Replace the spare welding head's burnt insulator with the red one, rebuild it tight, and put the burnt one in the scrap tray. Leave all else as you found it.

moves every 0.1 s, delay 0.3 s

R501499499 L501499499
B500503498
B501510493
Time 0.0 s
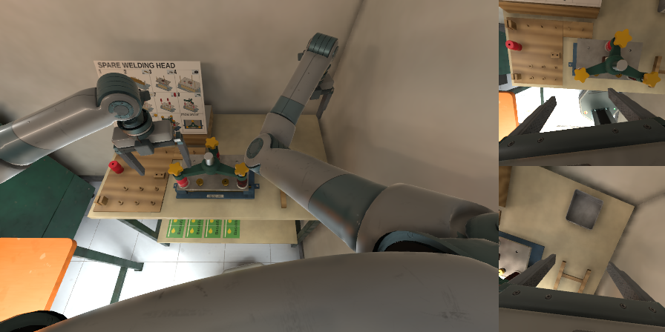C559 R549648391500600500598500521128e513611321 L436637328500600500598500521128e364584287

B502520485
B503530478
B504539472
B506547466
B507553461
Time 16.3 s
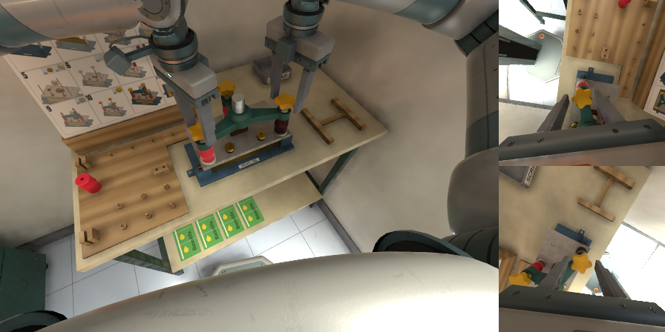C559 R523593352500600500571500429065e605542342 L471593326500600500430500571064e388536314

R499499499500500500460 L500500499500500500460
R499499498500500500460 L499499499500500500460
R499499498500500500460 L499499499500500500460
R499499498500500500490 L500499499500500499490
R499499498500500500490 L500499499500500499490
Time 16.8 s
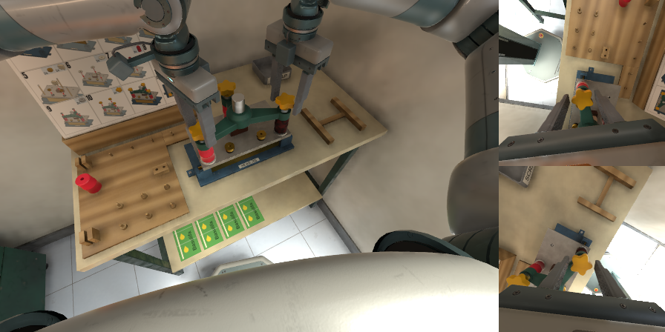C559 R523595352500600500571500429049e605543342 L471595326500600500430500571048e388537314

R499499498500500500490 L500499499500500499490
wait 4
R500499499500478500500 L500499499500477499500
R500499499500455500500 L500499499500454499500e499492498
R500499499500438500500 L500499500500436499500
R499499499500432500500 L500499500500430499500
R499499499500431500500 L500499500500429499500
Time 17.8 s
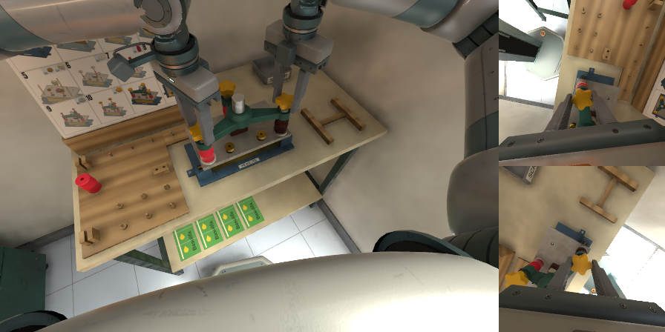C559 R523595352500600500579500438047e605543342 L471595326500600500421500562047e388537314

R499499499500431500500e498504501 L499499500501429499500e500488497
R498499499500431500500 L499499500501429500500
R498499499500431500500e498500501 L499499500501429500500
R498499499500431500500e499494500 L499499500501429500500e500486497
R497499499500431500500 L499499499501429500500
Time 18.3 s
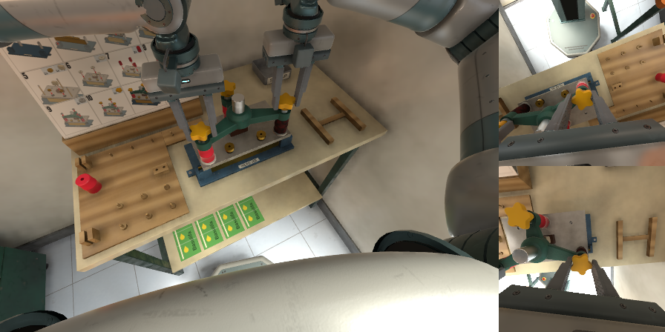C559 R523595352500600500595500532047e605546342 L471595327500600500406500466047e388532313

R497499498500431500500e498499501 L498499499501429500500
R497499498500431500500 L498499499501428500500e500485496
R497499498500431500500 L498499499501428500500
R497499497500431500500e497497501 L498499498500429500500
R497499497500431500500e499493500 L498499498500429500500
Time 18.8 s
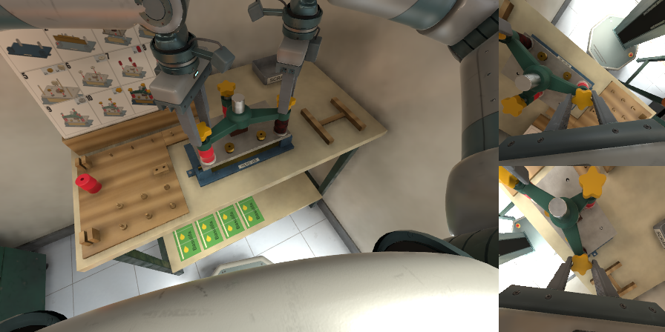C559 R523595352500600500523500597047e605544342 L471595327500600500483500402047e388526311

R497499497500431500500 L498499498500429500500
R497499496499431500500 L499499498500429500500e503482495
R498499496499431500500 L499499498500429500500
R498499496499431500500e496505502 L499499497500429500500
R498499496499431500500e496505502 L499499497500429500500
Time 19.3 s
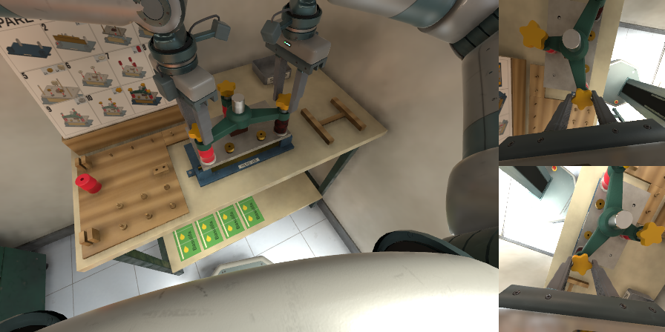C559 R522595353500600500430500571047e605543342 L471595327500600500577500436047e388519309

R498499496499431500500e500495500 L499499497500429500500
R499499496500431500500e501492499 L500499497500428500500
R499499496500431500500e499495500 L500499497500428500500
R500499496500431500500e500501500 L500499498500429500500
R500499496500431500500 L500499498500429500500
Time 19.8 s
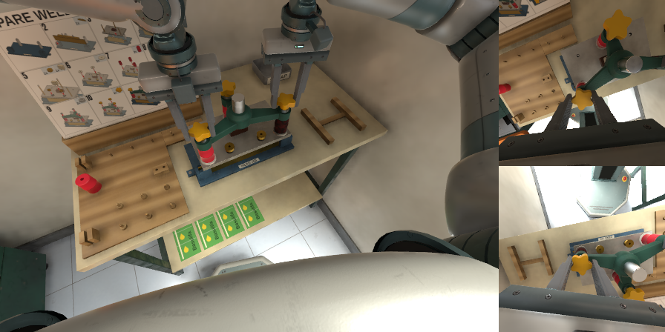C559 R522595352500600500402500478047e604545342 L471595326500600500594500534047e389511307

R500499496500435500500 L500499498500433500500
R500499497500454500500 L500499498500452500500
L500499498500474500500
R500499497500491500500
hold
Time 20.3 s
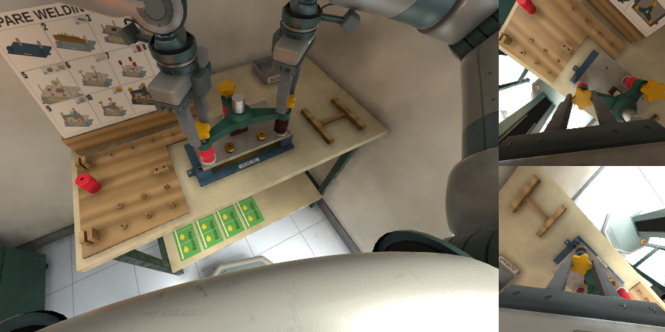C559 R522595352500600500464500407047e605544342 L471595326500600500520500598047e393502304

hold
hold
R500499498
hold
hold
hold
R500499498500500500500
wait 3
R500499498500500500516 L500499499500500500516
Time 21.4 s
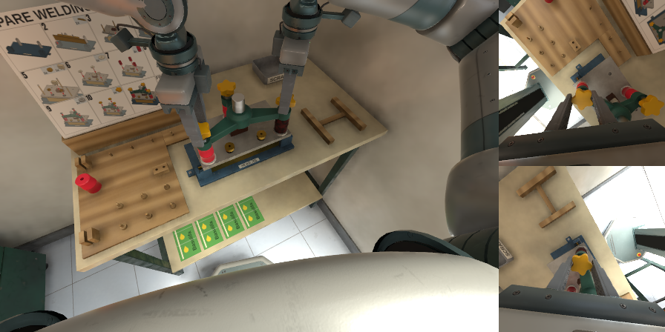C559 R522595352500600500478500402047e605545342 L471595326500600500506500600047e394500304

hold
hold
R499499499500501500500 L499499499
R499499500500506500500e499495500 L499499499500505500500
R499499499500525499500e500484499 L499499499500524500500
R500499499500546499500 L500499499500545500500
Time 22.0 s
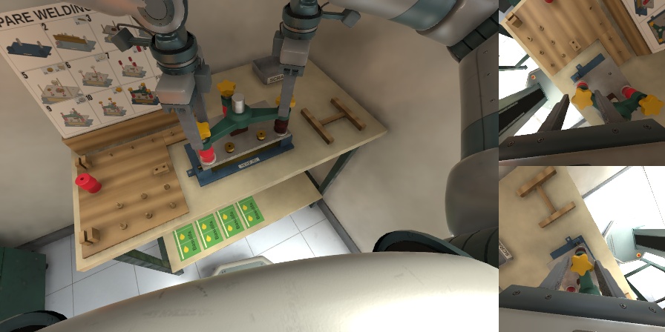C559 R522595352500600500478500402063e605545342 L471595326500600500506500600063e393501304

R500498498500562500500e501486498 L500499499500562500500
R500499499500570500500 L500500499500569500500
R500499499500573500500 L499500499500572500500
R500499499500574500500e500492499 L499500499500573500500e493521506
R500499499501574500500 L499499499500574500500
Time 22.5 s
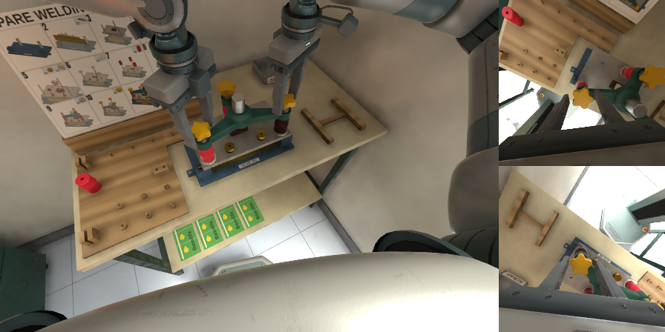C559 R522595352500600500440500420063e605540342 L471594326500600500546500589063e392505306

R499498499501574500500 L500499499500574500500
R500499499500573500500e499492499 L500499499500574500500
R499499499500573500500 L500500499500574500500
R499499499500574500500 L499500500501574500500e498519505
R500499499500574500500 L499499500501574500500
